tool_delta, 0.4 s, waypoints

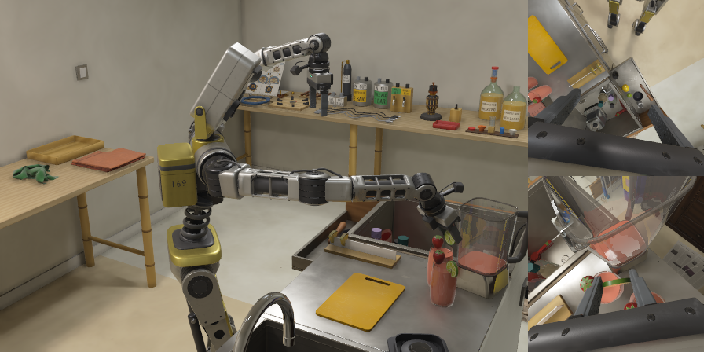R 518 777 1579, 51 82 26, 46 0 -89, 43. L 167 489 1947, 0 100 0, -21 0 98, 110. Base. Camera 956, -1 35 94, 100 2 0

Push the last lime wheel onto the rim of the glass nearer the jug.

R485500522500501501499 L500500500
